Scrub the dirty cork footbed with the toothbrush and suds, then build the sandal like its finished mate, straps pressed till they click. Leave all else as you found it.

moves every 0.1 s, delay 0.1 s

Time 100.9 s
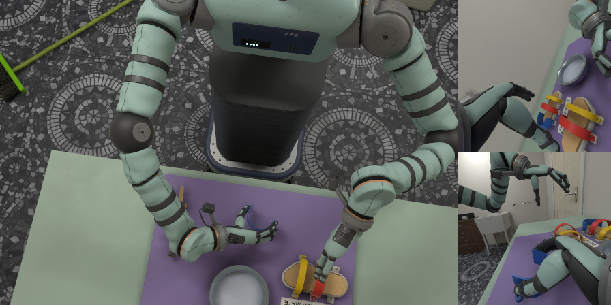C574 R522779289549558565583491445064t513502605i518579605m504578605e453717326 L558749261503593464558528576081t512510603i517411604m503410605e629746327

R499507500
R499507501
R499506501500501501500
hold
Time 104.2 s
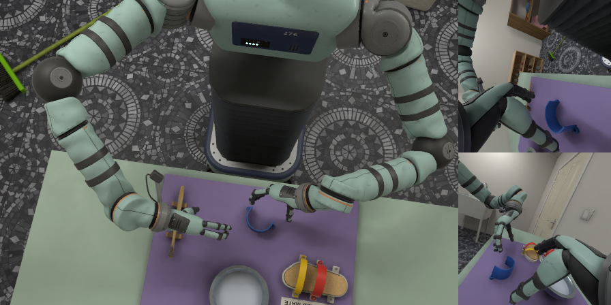C574 R492755284551584519577466446081t513492604i518587605m504587605e421694345 L527769293475590465582501443081t512508604i517413605m503413605e619747322

L494519499499504499500
R501498502 L499509499
hold
hold
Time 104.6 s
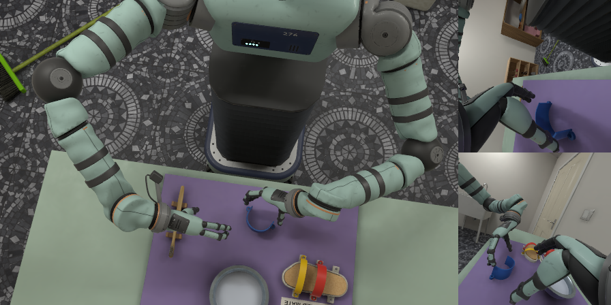C574 R492755284551584519577466446081t513492604i518587605m504587605e421694345 L525775292475590465580499440081t512508604i517413605m503413605e617750323

L500499501
L500499501
hold
hold
L500503499
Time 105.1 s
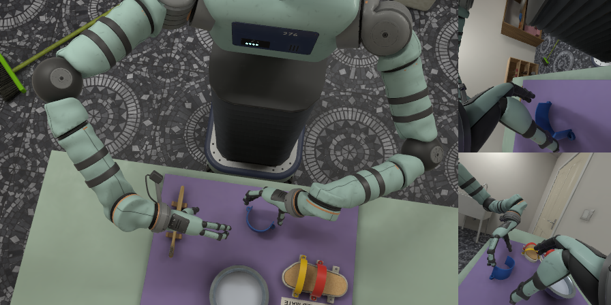C574 R492756284551584519577466446081t513492604i518587605m504587605e421694345 L525775292475590465580499440081t512508604i517413605m503413605e617750323

L499509498501500500500
L498512497
L497512497
L498511498
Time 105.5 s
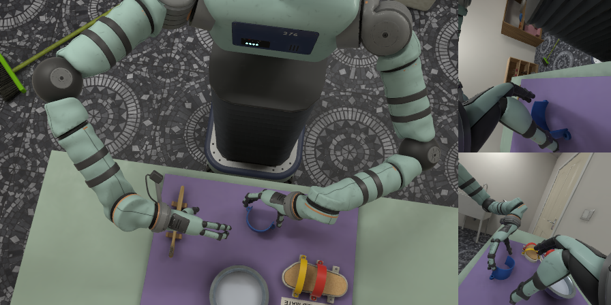C574 R492755284551584519577466446081t513492604i518587605m504587605e422694345 L524779291475591467580500440081t512508604i517413605m503413605e615752324

L499509499
L499504500
hold
hold
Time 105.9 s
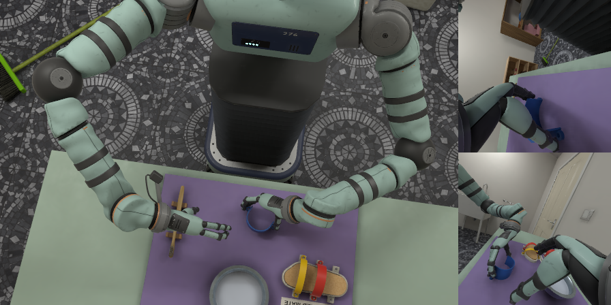C574 R492755284551584519577466446081t513492604i518587605m504587605e421694345 L524783290475591466580500440081t512508604i517413605m503413605e614753324

hold
Lt500493500i500504500m500505500
hold
Lt500494500i500504500m500505500
Lt500495500i501504500m500505500
